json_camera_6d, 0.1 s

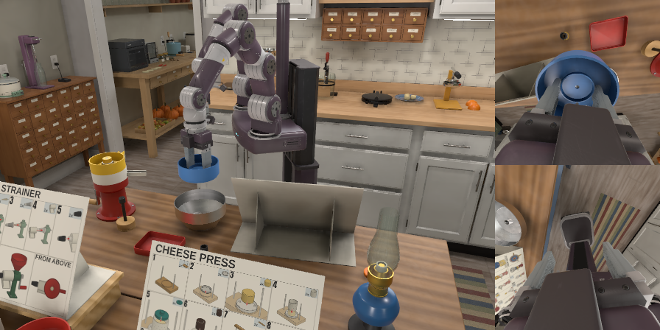R -186 -203 1669, 2 91 40, -18 -39 90, 94. L -158 4 1240, 2 91 40, -79 -23 57, 62. Base. Camera 1588, -1 -91 -40
{"right": {"position": [-0.186, -0.203, 1.669], "rotation": [-0.983, 0.089, -0.163, -0.185, -0.395, 0.900], "gripper": 0.094}, "left": {"position": [-0.158, 0.004, 1.240], "rotation": [-0.610, 0.331, -0.720, -0.792, -0.231, 0.565], "gripper": 0.062}, "base": [0.000, 0.000, 0.000]}

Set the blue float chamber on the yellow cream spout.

{"right": {"position": [-0.186, -0.203, 1.669], "rotation": [-0.983, 0.090, -0.162, -0.185, -0.393, 0.901], "gripper": 0.094}, "left": {"position": [-0.160, -0.011, 1.248], "rotation": [-0.634, 0.336, -0.697, -0.773, -0.245, 0.585], "gripper": 0.052}, "base": [0.000, 0.000, 0.000]}
